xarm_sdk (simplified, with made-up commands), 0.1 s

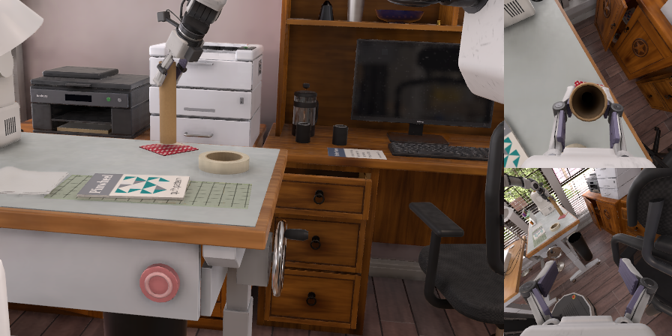R 506 -351 1184, 47 81 -36, 74 -58 -35, 96. L 751 627 1106, 38 43 -82, 75 -66 0, 41. Camera -700 504 1287, 96 -7 -27, -6 -100 4
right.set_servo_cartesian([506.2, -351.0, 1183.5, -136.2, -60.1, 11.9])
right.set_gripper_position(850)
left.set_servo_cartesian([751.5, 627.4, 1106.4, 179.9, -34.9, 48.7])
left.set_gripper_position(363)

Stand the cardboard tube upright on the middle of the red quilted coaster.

right.set_servo_cartesian([506.0, -351.3, 1183.5, -136.2, -60.1, 11.9])
left.set_servo_cartesian([750.9, 625.6, 1106.5, 179.9, -34.9, 48.7])
left.set_gripper_position(339)
